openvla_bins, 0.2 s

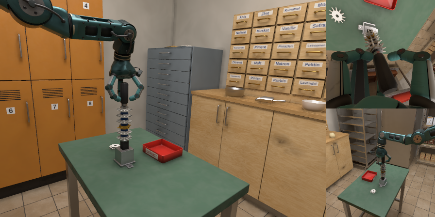R -141 -24 718, 8 100 -5, 40 -8 -91, 37, tips 0 -27 137, 23 13 136, -23 13 136. Base. Camera 391, 4 -97 -23

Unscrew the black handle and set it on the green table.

127 128 128 125 210 147 59 128 130 128 126 128 128 129 127 128 128 128 128
